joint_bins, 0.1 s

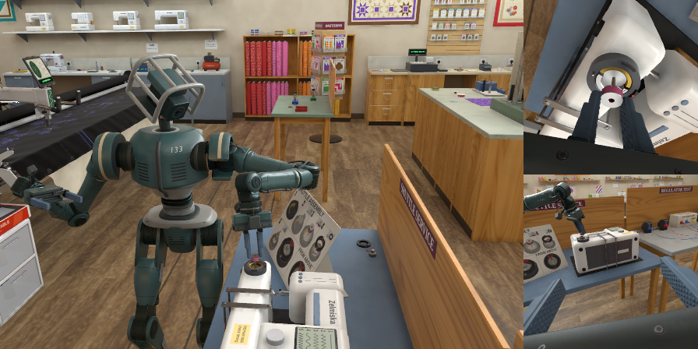R joints -9 32 42 129 -61 81 -54, 333 -266 350, 44 90 -7, 89 -42 18, 110. L joints 67 72 -58 115 -109 91 -123, 459 362 251, 32 10 -94, -31 95 0, 23. Torso joints 403. Base. Camera 1564 464 894, -94 -7 -34, -6 100 -2

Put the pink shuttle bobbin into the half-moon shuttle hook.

128 128 128 128 128 128 128 255 126 130 127 130 125 124 129 1 128 128 128 128
